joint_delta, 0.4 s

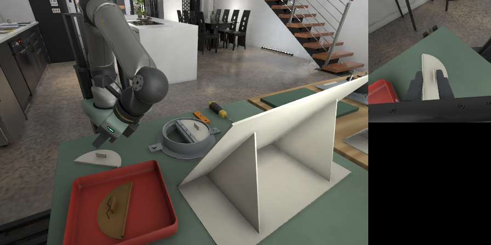R joints 16 41 7 78 -35 95 -40, 517 -218 75, -55 -43 -72, -61 79 0, 24. Torso joints 417. Base. Camera 981 -338 388, -63 57 -52, 68 74 -1

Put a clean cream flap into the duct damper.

R500486501525502491506500
